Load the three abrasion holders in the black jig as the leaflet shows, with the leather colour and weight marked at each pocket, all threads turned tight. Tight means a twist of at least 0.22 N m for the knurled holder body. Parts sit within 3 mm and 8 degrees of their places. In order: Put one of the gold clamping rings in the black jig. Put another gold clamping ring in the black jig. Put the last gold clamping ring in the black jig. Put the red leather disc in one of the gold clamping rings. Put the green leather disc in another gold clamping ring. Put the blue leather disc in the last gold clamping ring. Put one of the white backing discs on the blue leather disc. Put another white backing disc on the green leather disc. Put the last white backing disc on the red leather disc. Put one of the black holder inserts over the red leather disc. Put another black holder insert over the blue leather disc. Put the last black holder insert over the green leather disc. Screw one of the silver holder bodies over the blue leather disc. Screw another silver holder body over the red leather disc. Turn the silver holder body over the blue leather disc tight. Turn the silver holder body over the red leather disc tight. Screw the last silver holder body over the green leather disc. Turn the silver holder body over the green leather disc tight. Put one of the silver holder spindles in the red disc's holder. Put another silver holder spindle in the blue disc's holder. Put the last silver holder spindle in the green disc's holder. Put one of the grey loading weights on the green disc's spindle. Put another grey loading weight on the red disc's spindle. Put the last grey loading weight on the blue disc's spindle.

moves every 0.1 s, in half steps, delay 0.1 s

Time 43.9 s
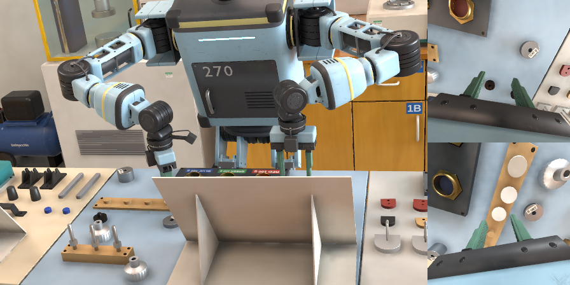C523 R447701640501600501530500405050e388627687 L534686618500600500596500473058e607620641

R500538500
R500528500
R499514499
hold
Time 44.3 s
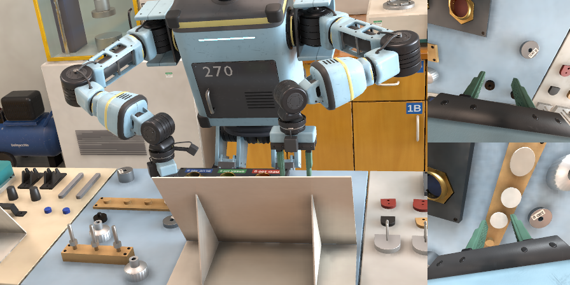C523 R447708640501600501530500405050e389630686 L533686618500600500596500473058e607620641

hold
R500500500500500500483
hold
hold
hold
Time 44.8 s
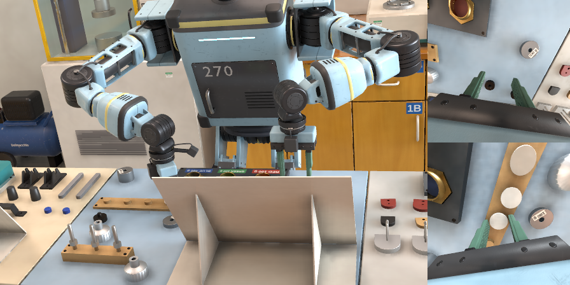C523 R447708640501600501530500405037e389630686 L533686618500600500596500473058e607620641

hold
hold
R503484503
R507466510
R517460534
